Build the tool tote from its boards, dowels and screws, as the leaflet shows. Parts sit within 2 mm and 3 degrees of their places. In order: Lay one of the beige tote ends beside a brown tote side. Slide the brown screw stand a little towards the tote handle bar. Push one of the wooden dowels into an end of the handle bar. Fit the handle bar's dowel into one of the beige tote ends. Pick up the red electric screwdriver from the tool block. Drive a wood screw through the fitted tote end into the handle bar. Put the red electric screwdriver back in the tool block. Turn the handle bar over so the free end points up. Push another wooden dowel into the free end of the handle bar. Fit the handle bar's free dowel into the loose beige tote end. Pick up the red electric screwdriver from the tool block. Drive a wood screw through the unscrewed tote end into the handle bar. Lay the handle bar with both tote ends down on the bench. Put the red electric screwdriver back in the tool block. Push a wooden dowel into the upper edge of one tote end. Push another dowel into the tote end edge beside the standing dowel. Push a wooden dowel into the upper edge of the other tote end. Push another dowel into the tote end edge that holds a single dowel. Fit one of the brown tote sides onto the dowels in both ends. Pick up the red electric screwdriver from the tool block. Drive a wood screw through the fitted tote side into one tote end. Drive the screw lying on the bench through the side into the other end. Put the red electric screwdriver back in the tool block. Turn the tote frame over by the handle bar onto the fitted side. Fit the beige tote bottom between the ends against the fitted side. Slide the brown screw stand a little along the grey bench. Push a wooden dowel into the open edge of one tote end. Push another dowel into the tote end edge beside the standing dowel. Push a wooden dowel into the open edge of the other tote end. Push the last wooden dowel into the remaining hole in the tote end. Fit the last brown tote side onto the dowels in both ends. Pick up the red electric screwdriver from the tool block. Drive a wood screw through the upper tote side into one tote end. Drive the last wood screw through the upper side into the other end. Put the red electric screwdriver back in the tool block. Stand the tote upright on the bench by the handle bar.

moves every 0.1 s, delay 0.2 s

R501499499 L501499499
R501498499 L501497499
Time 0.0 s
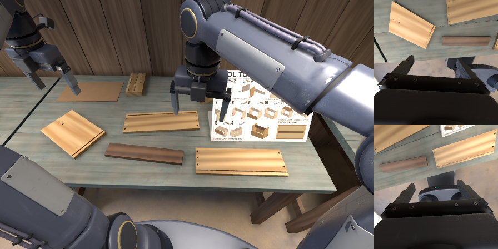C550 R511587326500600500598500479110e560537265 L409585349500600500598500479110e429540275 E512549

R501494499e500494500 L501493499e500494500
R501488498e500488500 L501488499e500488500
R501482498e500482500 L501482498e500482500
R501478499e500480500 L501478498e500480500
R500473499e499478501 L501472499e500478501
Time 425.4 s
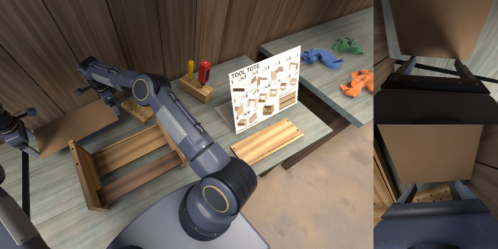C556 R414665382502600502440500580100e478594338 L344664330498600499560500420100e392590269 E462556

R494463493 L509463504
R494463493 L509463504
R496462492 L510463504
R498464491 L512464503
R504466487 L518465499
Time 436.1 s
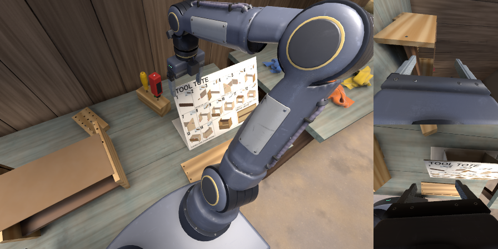C556 R503613359500600499580500560100e549536299 L382647240483490598506401491100e379577185 E462556

B487458500
B490465500
B493476499
B496486500
hold
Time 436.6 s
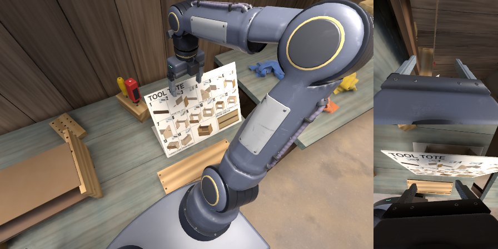C556 R503613359500600499580500560100e549536299 L382647240483490598506401491100e379576185 E462556

hold
hold
hold
hold
L493500507500500500460
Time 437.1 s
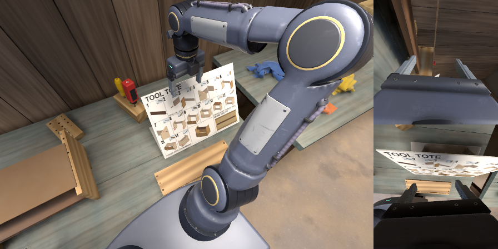C556 R503613359500600499580500560100e550536299 L383648240483490598506401491100e380577186 E462556

L484500515501500500460
L481500520501500500460
L483500520500500500460
L489499519500499500460
L495498517500499500464
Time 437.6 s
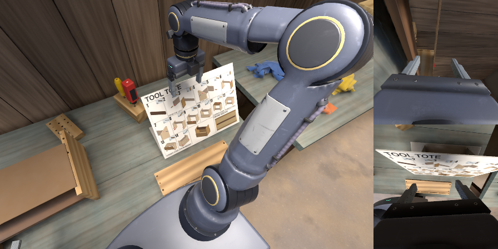C556 R503613359500600499580500560100e550536299 L375648247483489598506401490066e378576190 E462556

L499498511
hold
hold
hold
hold
E507498
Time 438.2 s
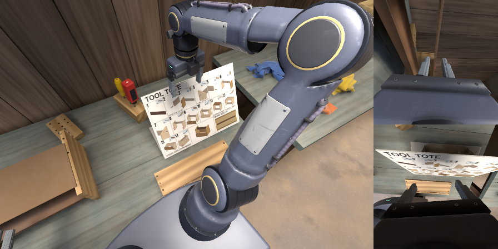C556 R503613359500600499580500560100e550536299 L374648252482489598505401490030e378576192 E462556

E528493
E560486
E595478
E623472
E640468
E642467
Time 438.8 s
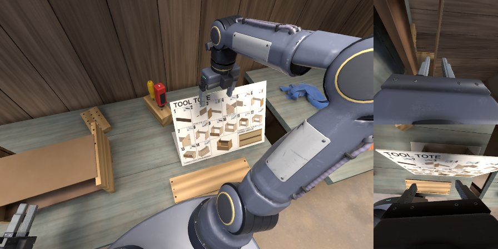C552 R547615350500600499595500531100e571537279 L389649292515489598502401489030e373578234 E482551

E632469
E609475
E575483
hold
hold
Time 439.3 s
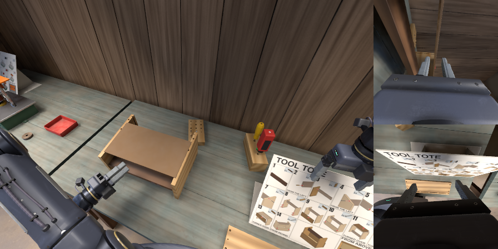C543 R613618297500600499594500467100e590541225 L453653346572489569495401490030e405582310 E519543

hold
hold
hold
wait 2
L506498505
L513497511
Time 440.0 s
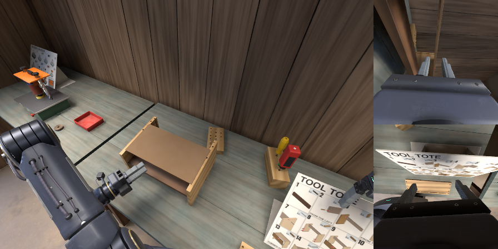C543 R617619290500600500592500461100e589542220 L461654349576489564494401490030e411582316 E523542

L517497513
L517497513
L517498513501500500500
L517498513
L515497512
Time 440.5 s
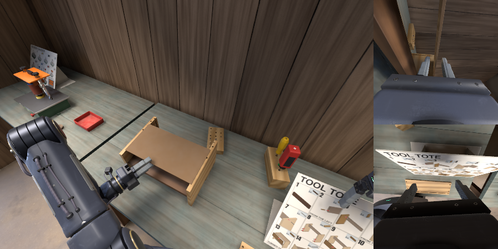C543 R617619290500600500592500461100e589542220 L469653356576489564494401490030e414581319 E523542

L513497510
L507498505
L502499501
hold
L500499499500500500470
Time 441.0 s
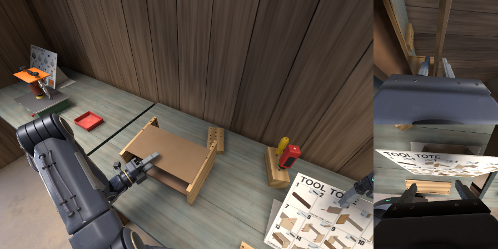C543 R617619290500600500592500461100e589541219 L474652361576489564494401490030e417581321 E523542

hold
hold
hold
hold
hold
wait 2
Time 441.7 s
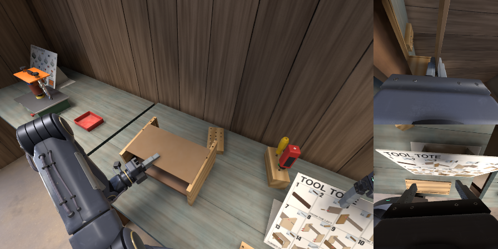C543 R617619290500600500592500461100e589542220 L474652361576489564494401490004e417581321 E523542

L498489497
L497478495500500500500
L498470496497501501500
L501469499494503503500
L504473504491504505500
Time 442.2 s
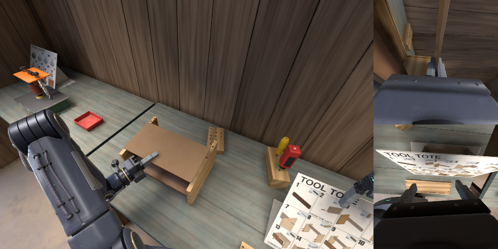C543 R617619290500600499592500461100e589541219 L473644360576492564495400492004e419572315 E523542

L507476508488504506500
L508478511486504506500
L508478512486504507500
L507478513486503507500
L507478513486503507500
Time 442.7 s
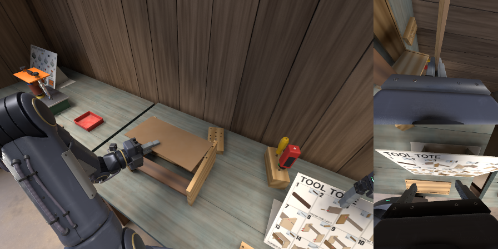C543 R617619290500600499592500461100e589542219 L477632364581515557507401515004e430552300 E523542

L508479514486502507500
L508479515486502508500
L508480515486501508500
L508480516486501508500
L508482515486501507500
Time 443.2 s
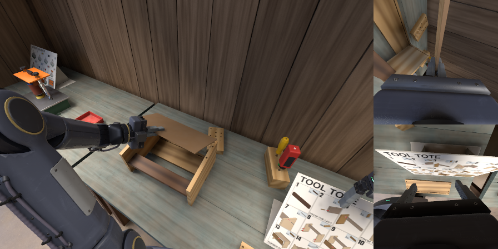C543 R617619290500600500592500461100e589542219 L481622373579541546523411540004e436544288 E523542

L507483515486500508500
L507485514486500508500
L507486513487500508500
L507487513486499509500
L507487514486499509500
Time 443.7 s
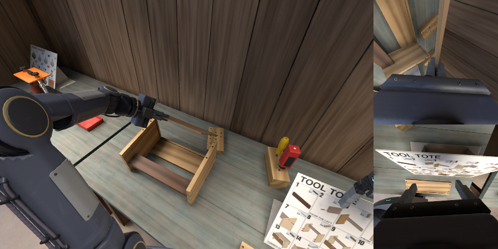C543 R617619290500600500592500461100e589541219 L484614380572561533535427559004e439544289 E523542

L507488514487499509500
L506490514487499509500
L505492513487498509500
L505493512488498510500
L505494511488498511500
